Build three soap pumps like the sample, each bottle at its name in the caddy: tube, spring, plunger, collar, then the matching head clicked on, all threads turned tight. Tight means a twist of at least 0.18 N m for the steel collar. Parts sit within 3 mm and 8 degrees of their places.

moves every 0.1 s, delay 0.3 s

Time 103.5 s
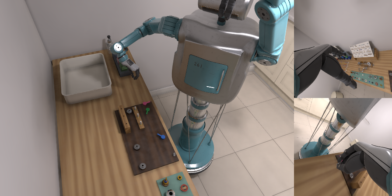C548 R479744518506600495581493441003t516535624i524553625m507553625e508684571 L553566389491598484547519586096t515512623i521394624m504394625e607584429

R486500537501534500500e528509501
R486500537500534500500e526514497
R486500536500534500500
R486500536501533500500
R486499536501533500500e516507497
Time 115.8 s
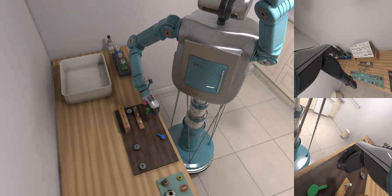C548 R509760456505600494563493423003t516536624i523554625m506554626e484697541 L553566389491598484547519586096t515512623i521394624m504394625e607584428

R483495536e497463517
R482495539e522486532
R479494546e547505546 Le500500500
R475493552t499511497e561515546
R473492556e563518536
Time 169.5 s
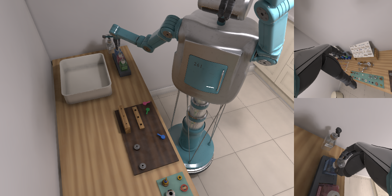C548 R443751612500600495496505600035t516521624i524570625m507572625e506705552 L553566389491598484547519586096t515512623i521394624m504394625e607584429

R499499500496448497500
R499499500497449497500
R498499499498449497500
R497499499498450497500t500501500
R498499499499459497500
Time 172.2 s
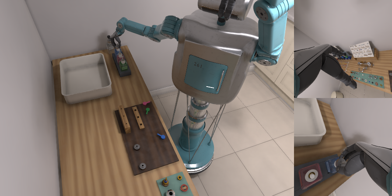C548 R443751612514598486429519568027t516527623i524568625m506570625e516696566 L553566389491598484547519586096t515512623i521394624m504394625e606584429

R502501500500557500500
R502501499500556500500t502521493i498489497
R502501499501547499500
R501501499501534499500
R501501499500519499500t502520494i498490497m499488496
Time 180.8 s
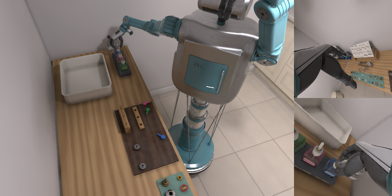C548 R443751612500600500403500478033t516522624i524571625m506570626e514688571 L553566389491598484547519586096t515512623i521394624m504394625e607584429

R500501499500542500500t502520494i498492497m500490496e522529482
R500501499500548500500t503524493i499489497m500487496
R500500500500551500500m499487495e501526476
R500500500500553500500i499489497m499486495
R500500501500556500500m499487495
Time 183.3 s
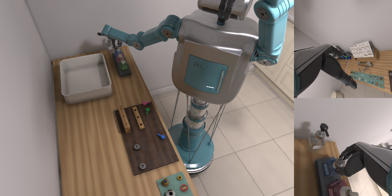C548 R443751611500600498547502588032t516523624i524570625m507570625e492699549 L553566389491598484547519586096t515512623i521394624m504394625e607584429

R498500501495445499500
R499500501495445498500
R499500500496445498500
R498500500497445497500
R498500500498445497500
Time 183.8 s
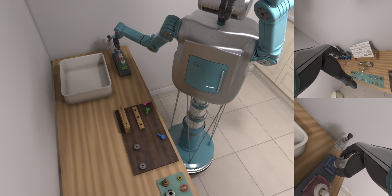C548 R443752611506600492452510587041t515519624i524575625m507575626e514705556 L553566389491598484547519586096t515512623i521394624m504394625e607584429

R498499499498450497500
R498499499499460498500
R498499499500474499500
R500500499500488499500
hold
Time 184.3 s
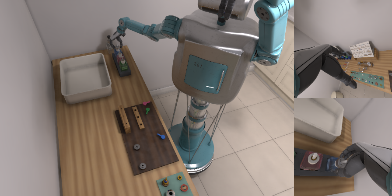C548 R443752611517598499402517508041t515519624i524575625m507575626e513692567 L553566389491598484547519586096t515512623i521394624m504394625e607584429

hold
hold
hold
R500500501500499500500t500503500i499498500m500497500
Rt500506500i499495500m500494500
R499500501i500495500
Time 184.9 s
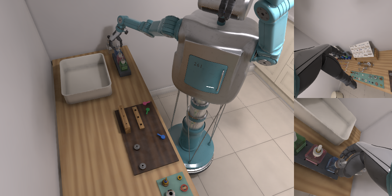C548 R443751611519598503403519485041t515519624i524575625m507575626e507687569 L553566389491598484547519586096t515512623i521394624m504394625e607584429

R500500500500503500500t500504500i500495500m500495500
R500500500500513500500t500499500i500501500m500499499
R500501501500524500500t500508498i499497499m500495498
R500501502500539500500t501517496i499494498m499492497
R501501502500550500500t502523493i499489497m499489496e518522490
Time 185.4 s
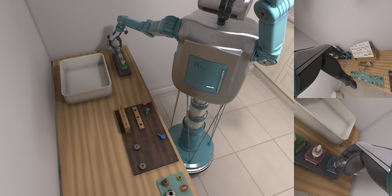C548 R443751611519598502403519487031t516524624i524569625m507570626e507687569 L553566389491598484547519586096t515512623i521394624m504394625e607584429

R501500501500556500500t503522493m499488496
R501501501500557500500t503522493
R501501501500557500500i499489497m500486495
R502501501500558500500t502522493
R502501501500558500500
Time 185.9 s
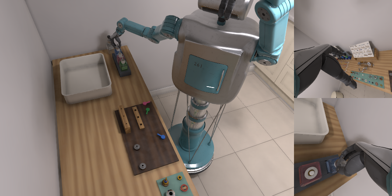C548 R443751612515598488424519562027t515527623i524569625m506569625e515696565 L553566389491598484547519586096t515512623i521394624m504394625e607584428

R502501500500557500500
R502501500500557499500
R502501499500555499500
R502501499500545499500
R502501498500533499500
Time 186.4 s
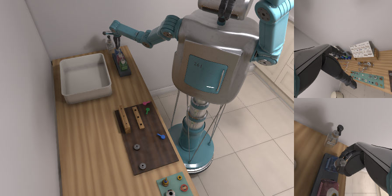C548 R443752612496598481516519597027t516527624i524568624m507569625e505700557 L553566389491598484547519586096t515512623i521394624m504394625e607584428

R501501499501518499500t502519494i498491498m499489496
Rt501516496i498493499m499490497
R501501500500501500500t501518495i498491498m499489497
Rt501521494i499490498m500488496
hold
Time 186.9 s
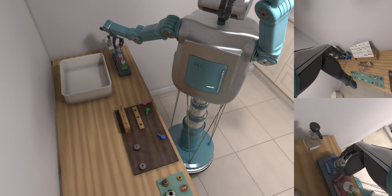C548 R443752612487598487569519570027t516527624i524568625m506569625e489690555 L553566389491598484547519586096t515512623i521394624m504394625e607584428

Rt501516496i499493498m500491497
R500501500500499500500t500506499i499498499m499497499
R500501500500496500500t500499500i499501500m499501500
R500501500500487500500t500499500i500502500m500502500
R499501500500476500500t500499500i500502500m500502500
R499501501500461500500t500498500i500503500m500503500
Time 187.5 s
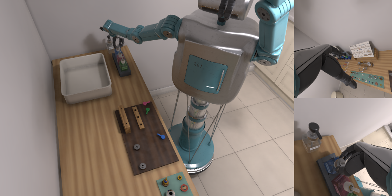C548 R443751612487598487569519570028t516525624i523568625m506568625e489690555 L553566389491598484547519586096t515512623i521394624m504394625e607584428

R498501501500450500500t499495500i500505500m500505500
R498500500500446500500t499495500
R498500500500445501500i500502500
R498500500500444501500
R498500499499445501500
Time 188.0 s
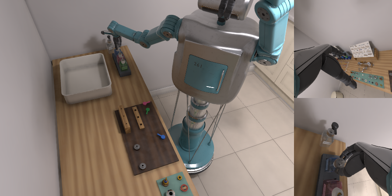C548 R443752612498598481515519597037t516521624i523574625m506573625e500699556 L553566389491598484547519586096t515512623i521394624m504394625e607584428

R498499499499445500500
R498499499500445501500
R499500499500445501500
R499500499499446501500
R498499499499456501500
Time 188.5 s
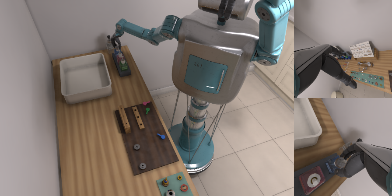C548 R443752611516598488425520563041t515519624i523575625m506575625e514699563 L553566389491598484547519586096t515512623i521394624m504394625e607584428

R498499499500468501500
R500499499500482500500
hold
hold
hold
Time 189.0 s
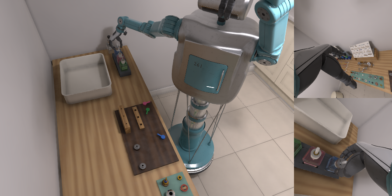C548 R442752611519598501402519492041t515519624i523575625m506575625e509689568 L553566389491598484547519586096t515512623i521394624m504394625e607584428

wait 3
Rt500506500i500496500m500495500
R499499500500499500500
Rm500495500
R500500501500502500500t500504500i500496500m500495500
R501501501500513500500m500499499
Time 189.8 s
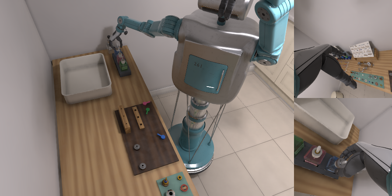C548 R443752611519598501402519490037t515521624i523573625m506573625e508688569 L553566389491598484547519586096t515512623i521394624m504394625e607584428

R501501501500525500500t500499500i500499500m500499499
R501501501500539500500t501509498i500498499m500495498
R501501502500550500500t502518495i499494498m500490497e516522490
R501500502500556500500t503525493i499491498m500487496
R501500501500557500500t502524493i499490498m499486496
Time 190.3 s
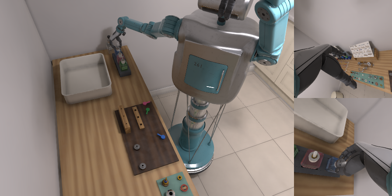C548 R443752612519598495405519523030t515524624i523569625m506570625e513692568 L553566389491598484547519586096t515512623i521394624m504394625e607584428

R501501501500557500500t502524492m499485495
R502501501500558500500i499489497
R502501501500558499500t502522493i499490497
R502501500500557499500t501520493m500486495
R502501499500557499500
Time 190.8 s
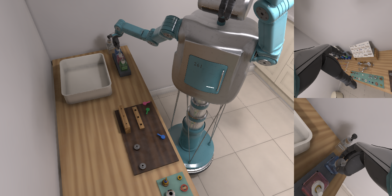C548 R443752612507598482461519590027t516527624i524568625m506570625e513699562 L553566389491598484547519586096t515512623i521394624m504394625e607584430

R502501499500555500500t501518494i498492498m500488496
R502501498500546499500t501518495i498493498
R501501498500533499500
R501501499500518499500t501516496i499494499m500489497
Rt501513496i499495499m500491497
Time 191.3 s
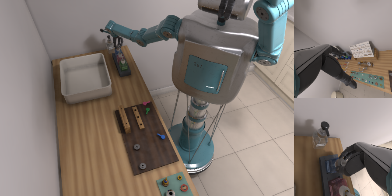C548 R443752612488598485556519580027t516527624i524568625m506569625e495695556 L553566389491598484547519586096t515512623i521394624m504394625e607584430

Rt501516496m500490497
Rt501518495i499493498
Rt500515497i499495499m500492498
Rt500505499i500498500m500497499
R500501499500497500500t500499500i500501500m500501500
R500501500500487500500t500499500i500501500m500501500
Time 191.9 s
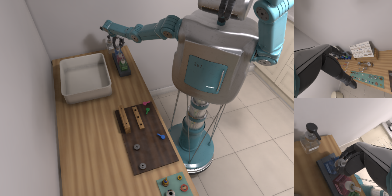C548 R443752612486598488573519565027t516526624i523568625m506569625e487688555 L553566389491598484547519586096t515512623i521394624m504394625e607584430

R499501500500474500500t500498500i500502500m500502500
R499501501499459500500t500498500i500503500m500503500
R498500500499447501500t500496500i500505500m500504500
R498499500500442501500
R498500500500441500500i500502500m500502500
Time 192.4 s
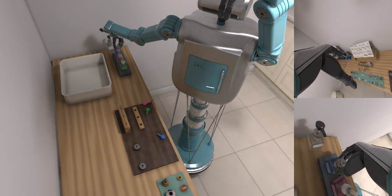C548 R443752612490598484553519582032t516523624i524570625m506571626e492693555 L553566389491598484547519586096t515512623i521394624m504394625e607584430

R498500500500440500500t499498500
R498500499499440501500
R498499499499441501500i500501500
R498499499500441501500
R499499499500442501500
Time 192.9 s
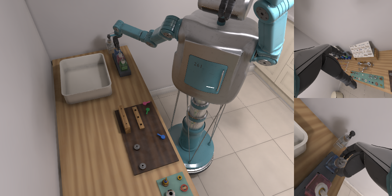C548 R443753611510598483453520586040t516519624i524574625m506575626e511700560 L553566389491598484547519586096t515512623i521394624m504394625e607584430

R499499499499445501500
R498499499500453500500
R499499499500465500500
R499499499500480501500
hold
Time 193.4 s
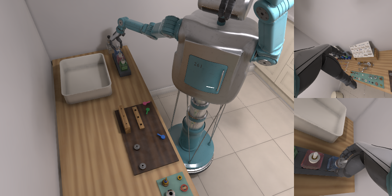C548 R443752611520598499402520504041t515519624i524575625m506575626e512691568 L553566389491598484547519586096t515512623i521394624m504394625e607584430

hold
R501500500500500499500
hold
Rt500502500i500499500m500497499
R500500500500499500500t500505500i500496500m500494499
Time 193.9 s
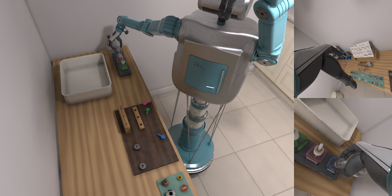C548 R442752611518598504404519479041t515519624i524575625m506575626e505686569 L553566389491598484547519586096t515512623i521394624m504394625e607584430

hold
R500500501t500504500i500496500m500495500
R500500501500502500500t500504500i500496500
R500500501500511500500t499499500i500496500m500501500
R500501501500523500500t500503499i500500501m500498499
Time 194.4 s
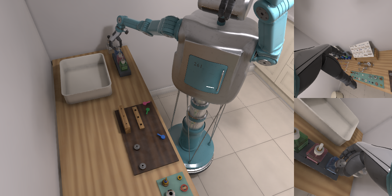C548 R443752611519598504404520478033t516523624i524571625m506570625e505686569 L553566389491598484547519586096t515512623i521394624m504394625e607584430

R501501501500537500500t501513497i499497499m500493498
R501500501500548500500t502522494i499492497m500489496e523522493
R501500501500554500500t502524493i499489497m500487496
R501500502500556500500m499486495
R501501502500557500500t502523493m499485495
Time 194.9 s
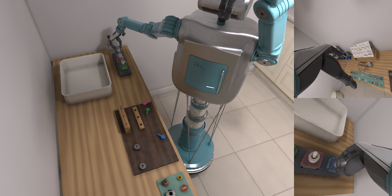C548 R443752611520598496404520518029t515526624i523569625m506570625e511690568 L553566389491598484547519586096t515512623i521394624m504394625e607584430

R501501501500558500500i498490497
R502501500500558500500m500486495
R502501500500557500500t502521494i499491498
R503501500500557499500i499492498m500487496
R503501499500557499500t502520494m500488496
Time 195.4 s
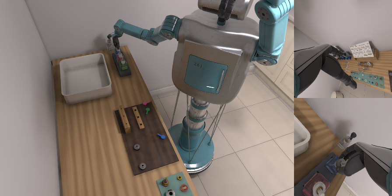C548 R443752612507598481466520592027t515526624i524567625m506569625e513699562 L553566389491598484547519586096t515512623i521394624m504394625e607584428

R502501499500548499500t502518495i499493498
R501501498500536499500t502517495m499489496
R501501498500520500500t502515496i499495499m499490497
R501501499500508500500t501511497i499496499m499492497
hold
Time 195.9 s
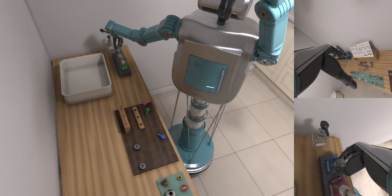C548 R443752612489598484556520581027t516526624i524567625m507569625e495694556 L553566389491598484547519586096t515512623i521394624m504394625e607584428

Rt500514497i499495499m500491497
hold
R500501500500499500500t500506499i500498500m500497499
R500501500500498500500t500499500i500501500m500501500
R500501500500490500500t500499500i500501500
R500501501500479500500t500498500i500502500m500502500
R499501501500464500500t500498500i500503500m500502500
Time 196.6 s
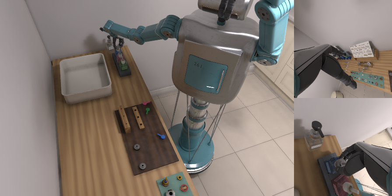C548 R443752611487598485565520574028t517525624i524568625m506569625e491691556 L553566389491598484547519586096t515512623i521394624m504394625e607584428

R498500501500452500500t499496500i500505500m500505500
R498500500500446500500t499496500i500505500
R498500500500445500500
R498500499500445500500i500501500
R498500499500445501500t499499500
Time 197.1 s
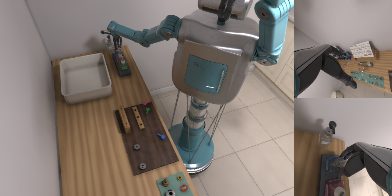C548 R443753612496598481522520595035t517522624i524572625m506572625e502698557 L553566389491598484547519586096t515512623i521394624m504394625e607584428

R498500499500445501500t499500500
R499499500500445501500
R499499499500445501500
R498500499499446501500
R498500499500454500500
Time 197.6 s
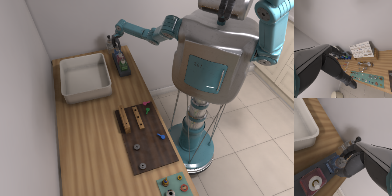C548 R443753611514598487431519569041t516519624i524575625m506575625e515698564 L553566389491598484547519586096t515512623i521394624m504394625e607584428

R499499499500465500500
R500499499500479501500
hold
hold
hold
